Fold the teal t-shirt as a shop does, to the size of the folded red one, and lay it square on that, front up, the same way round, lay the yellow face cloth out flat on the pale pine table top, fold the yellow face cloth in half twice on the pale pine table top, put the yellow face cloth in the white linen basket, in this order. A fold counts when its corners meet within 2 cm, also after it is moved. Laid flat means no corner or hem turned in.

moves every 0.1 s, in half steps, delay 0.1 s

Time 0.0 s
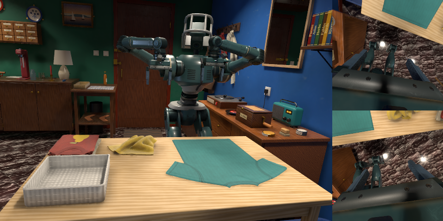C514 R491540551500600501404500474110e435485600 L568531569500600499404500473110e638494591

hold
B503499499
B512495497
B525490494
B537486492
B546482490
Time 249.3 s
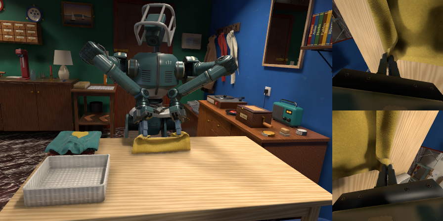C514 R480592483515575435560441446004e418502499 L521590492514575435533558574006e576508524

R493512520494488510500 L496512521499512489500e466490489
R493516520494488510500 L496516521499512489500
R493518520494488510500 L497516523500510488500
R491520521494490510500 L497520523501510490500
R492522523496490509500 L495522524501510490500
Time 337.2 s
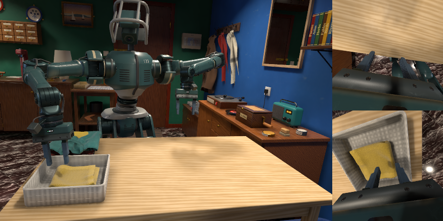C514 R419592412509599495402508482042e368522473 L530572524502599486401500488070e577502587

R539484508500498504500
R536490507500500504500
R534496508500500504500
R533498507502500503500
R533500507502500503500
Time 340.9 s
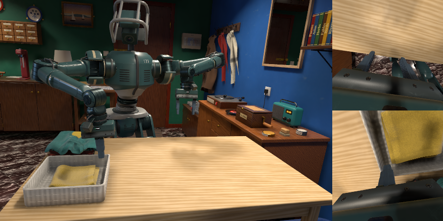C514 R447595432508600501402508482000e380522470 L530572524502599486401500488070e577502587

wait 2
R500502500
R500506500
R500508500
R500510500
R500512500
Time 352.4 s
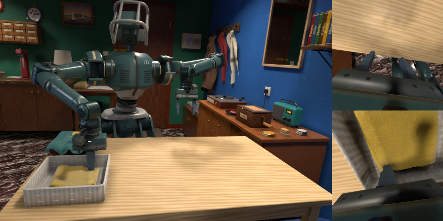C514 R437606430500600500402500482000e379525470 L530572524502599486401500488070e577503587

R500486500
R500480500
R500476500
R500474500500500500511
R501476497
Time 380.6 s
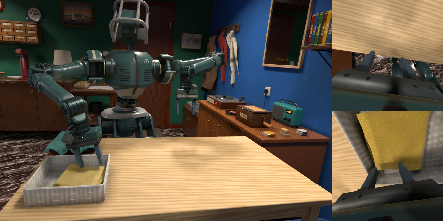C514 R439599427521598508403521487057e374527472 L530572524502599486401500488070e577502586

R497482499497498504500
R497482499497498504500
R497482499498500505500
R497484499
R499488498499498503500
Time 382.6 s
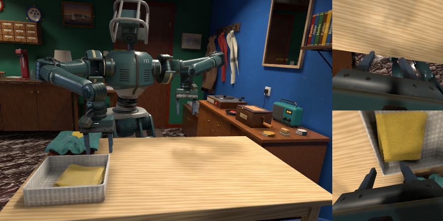C514 R447589428503600504401503484066e383521469 L530572524502599486401500488070e577502586

hold
hold
R500500500
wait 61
R503496501
R506490503500500500503
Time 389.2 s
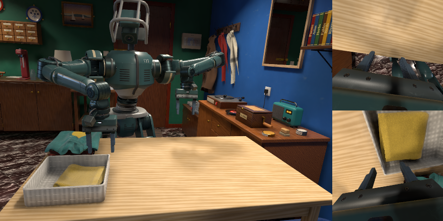C514 R448588429501600504401502483066e385520468 L530572524502599486401500488070e577502586

R512482509498500501500
R517476514498500501503
R524468519496500500500e511474499
R531462524496498500500e513474499 Le500500500
R537460530497498502500
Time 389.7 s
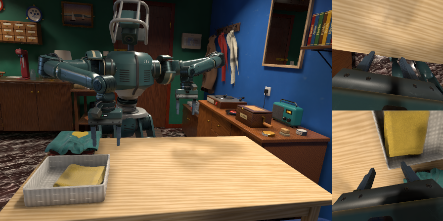C514 R453581433500600501402501482071e387516468 L530572524502599486401500488070e577502587

R539462533496500500503
R540466535
R542464538497500499500
R541466541497500499500
R542468543497500499504
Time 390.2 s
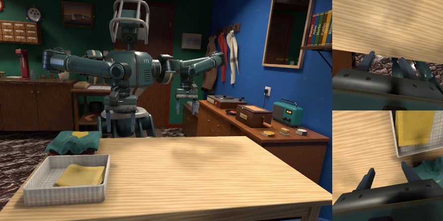C514 R465571443501600497402500482074e393511468 L530572524502599486401500488070e577502586

R542470543497500499500
R544472546497500499500
R541476546497500499500
R537480541497500499500
R531486535
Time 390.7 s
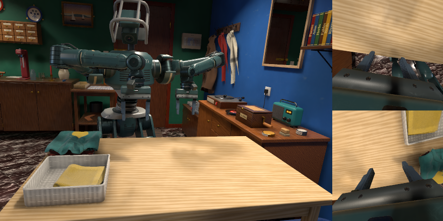C514 R475564454501600495402500482078e399507468 L530572524502599486401500488070e577502586

R523490529498500501500
R516494521
R511496512
hold
R501500502
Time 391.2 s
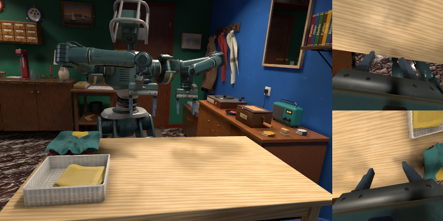C514 R480562460501600494402500483078e404505469 L530572524502599486401500488070e577502586

hold
hold
hold
hold
hold
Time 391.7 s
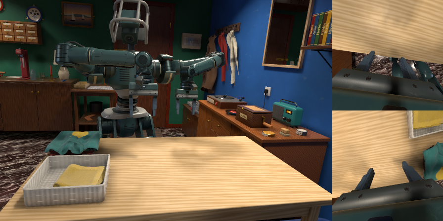C514 R480562460501600494402500483078e404505469 L530572524502599486401500488070e577502587

hold
hold
hold
hold
hold
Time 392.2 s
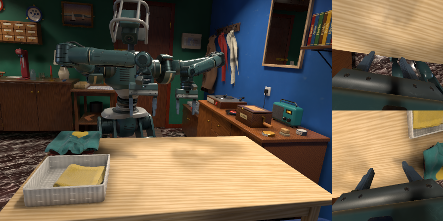C514 R480562460501600494402500483078e404505469 L530572524502599486401500488070e577502587

done
